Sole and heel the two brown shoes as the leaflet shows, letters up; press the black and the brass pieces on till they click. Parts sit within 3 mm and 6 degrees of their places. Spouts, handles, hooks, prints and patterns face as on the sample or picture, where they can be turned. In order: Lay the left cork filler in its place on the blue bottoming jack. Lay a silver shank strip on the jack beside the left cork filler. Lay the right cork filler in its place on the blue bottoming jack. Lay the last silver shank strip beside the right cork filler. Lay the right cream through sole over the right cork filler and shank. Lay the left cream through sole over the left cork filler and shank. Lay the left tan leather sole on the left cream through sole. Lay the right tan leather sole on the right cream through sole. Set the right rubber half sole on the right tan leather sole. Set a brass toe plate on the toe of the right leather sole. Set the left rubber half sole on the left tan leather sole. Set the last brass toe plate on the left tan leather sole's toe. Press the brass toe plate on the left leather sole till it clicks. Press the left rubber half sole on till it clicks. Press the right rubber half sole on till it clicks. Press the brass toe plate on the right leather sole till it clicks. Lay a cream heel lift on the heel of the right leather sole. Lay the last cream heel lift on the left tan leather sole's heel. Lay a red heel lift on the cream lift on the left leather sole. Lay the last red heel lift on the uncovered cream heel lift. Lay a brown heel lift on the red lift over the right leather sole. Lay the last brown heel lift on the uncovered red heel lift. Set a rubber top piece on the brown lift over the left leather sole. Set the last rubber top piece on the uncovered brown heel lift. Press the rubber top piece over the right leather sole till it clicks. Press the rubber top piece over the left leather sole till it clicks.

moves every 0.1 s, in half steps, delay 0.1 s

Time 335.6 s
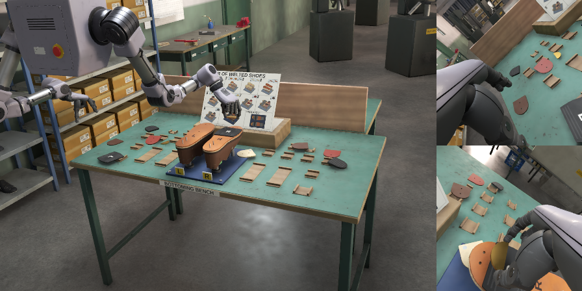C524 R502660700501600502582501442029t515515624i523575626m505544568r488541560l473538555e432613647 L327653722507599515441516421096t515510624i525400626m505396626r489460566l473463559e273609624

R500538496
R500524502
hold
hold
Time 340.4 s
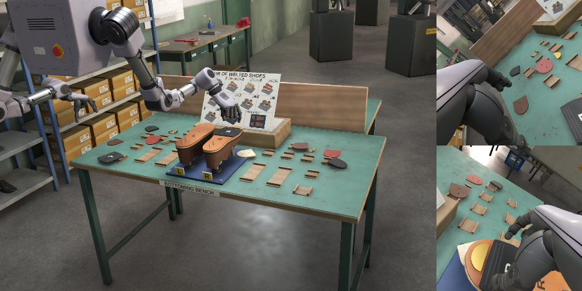C524 R500660696504600507581501442039t514509624i524583626m505544574r489540566l473538559e430617641 L327653722507599514441516421096t515510624i525400626m505396626r489460566l473463559e273609624

hold
hold
R500500500
hold
R502508502498498502500t500496500i500504500
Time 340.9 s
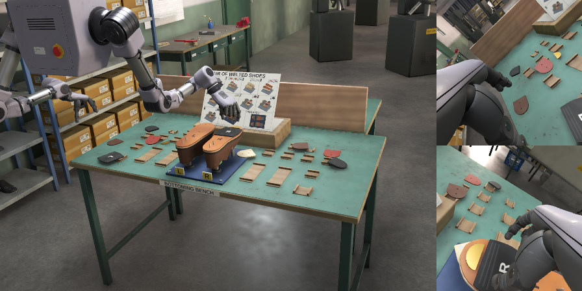C524 R500660695504600507581501442039t514509624i524583626m505544574r489540566l473538559e429617641 L327653722507599515441516421096t515510624i525400626m505396626r489460566l473463559e273609624

R504524506494496502500t501492500i501508500
R506532510490494502500t500490500i501511500
R506536510490494502500t500489500i501511500
R506526508492496502500t500489500i501510500
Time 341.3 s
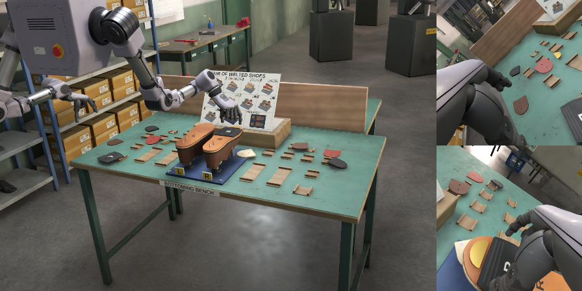C524 R501665697502600502583499444052t515501625i525593626m505544574r489540566l473538559e430616643 L327653722507599515441516421096t515510624i525400626m505396626r489460566l473463559e273609624

R502512502t500489499i501510499
hold
hold
hold
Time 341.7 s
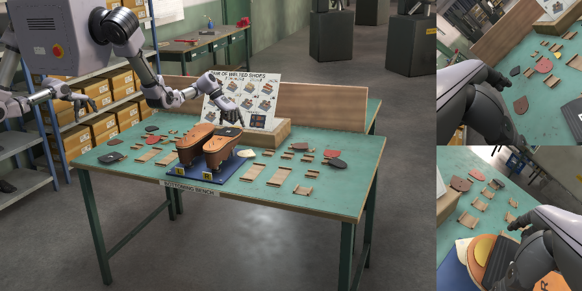C524 R501667697501600499584498445070t515489623i526605625m505544574r489540566l473538559e431614645 L327653722507599514441516421096t515510624i525400626m505396626r489460566l473463559e273609624

R500510502
R500522500
R500526500
R500524500
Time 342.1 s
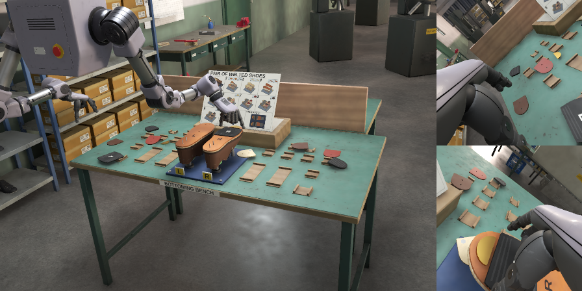C524 R501670697501600499584498445070t515488623i526605625m505544574r489540566l473538559e431614645 L327653722507599515441516421096t515510624i525400626m505396626r489460566l473463559e273609624

R502520500
R500516500
R502508498
R502502498
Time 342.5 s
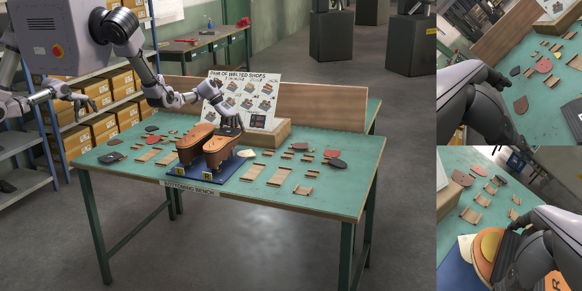C524 R501674697501600499584498445070t515488623i526605625m505544574r489540566l473538559e432614646 L327653722507599515441516421096t515510624i525400626m505396626r489460566l473463559e273609624

R504500498
hold
R502500500
hold
hold
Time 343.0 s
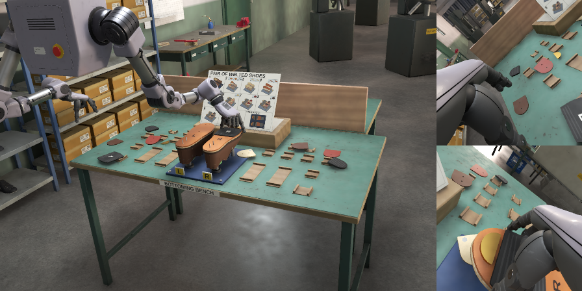C524 R502674697501600499584498445071t515488623i526605625m505544574r489540566l473538559e432614646 L327653722507599514441516421096t515510624i525400626m505396626r489460566l473463559e273609624

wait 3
R502500498
R504500496
hold
Rt501500500
hold
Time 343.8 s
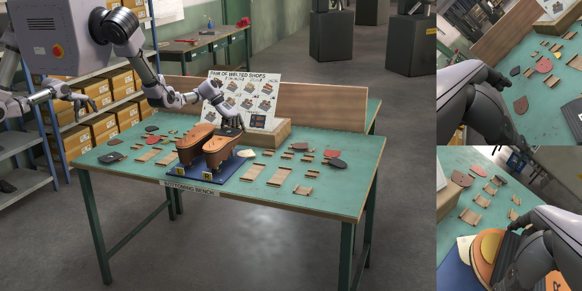C524 R502674696501600499584498445071t515488623i526605625m505544574r489540566l473538559e433614645 L327653722507599515441516421096t515510624i525400626m505396626r489460566l473463559e273609624

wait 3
R498500502
R496500504
R494500504
R494500504
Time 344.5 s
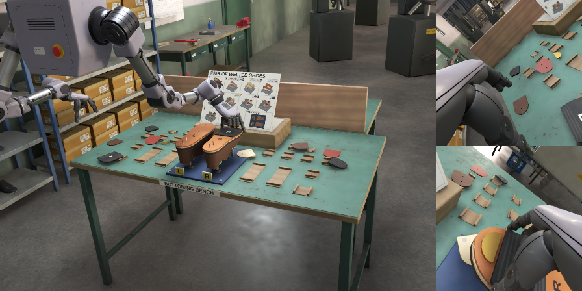C524 R502674697501600499584498445071t516488623i526605625m505544574r489540566l473538559e432614646 L327653722507599515441516421096t515510624i525400626m505396626r489460566l473463559e273609624

hold
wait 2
R502500498
R504498496
R504490498
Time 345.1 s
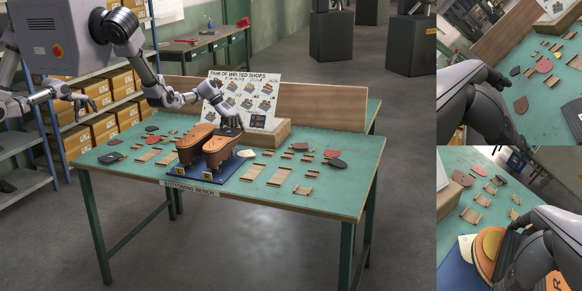C524 R501674697501600499584498445071t516488623i526605625m505544574r489540566l473538559e432614646 L327653722507599515441516421096t515510624i525400626m505396626r489460566l473463559e273609624

R502480500
R500468500
R500460498
R500460500
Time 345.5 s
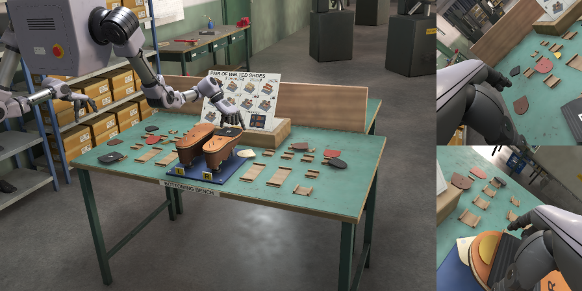C524 R502670697501600499584498445071t516488623i526605625m505544574r489540566l473538559e432614645 L327653722507599515441516421096t515510624i525400626m505396626r489460566l473463559e273609624

R500466500
R500482500
R500496500
hold
